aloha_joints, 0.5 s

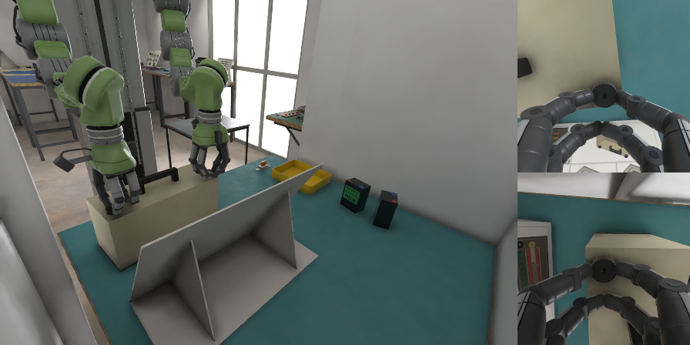R joints 3 -2 51 52 135 127 -53, 536 -219 164, 0 0 -100, -100 -10 0, 20, tips 18 -18 146, 18 19 146, -18 5 142, -18 -5 142. L joints -21 17 23 66 131 133 55, 541 24 166, 0 0 -100, 12 99 0, 20, tips 18 18 146, 18 -18 146, -18 -7 142, -18 3 141. Torso joints 834. Base. Camera 1060 -357 494, -59 67 -45, 72 69 7
[-0.359, 0.290, 0.403, 1.149, 2.289, 2.320, 0.957, 0.16, 0.018, 0.018, 0.146, 0.018, -0.018, 0.146, -0.018, -0.007, 0.142, -0.018, 0.003, 0.141, 0.044, -0.030, 0.896, 0.912, 2.350, 2.221, -0.930, 0.16, 0.018, -0.018, 0.146, 0.018, 0.019, 0.146, -0.018, 0.005, 0.142, -0.018, -0.005, 0.142, 0.834, 0.000, 0.000, 0.000]

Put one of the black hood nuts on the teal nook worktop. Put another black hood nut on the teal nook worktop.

[-0.331, 0.282, 0.307, 1.300, 2.219, 2.416, 2.083, 0.04, 0.018, -0.009, 0.133, 0.018, 0.022, 0.123, -0.018, 0.017, 0.128, -0.018, -0.020, 0.127, 0.075, -0.156, 1.091, 0.804, 2.388, 2.159, -2.134, 0.04, 0.019, 0.007, 0.134, 0.018, -0.019, 0.125, -0.018, -0.018, 0.128, -0.018, 0.018, 0.128, 0.834, 0.000, 0.000, 0.000]
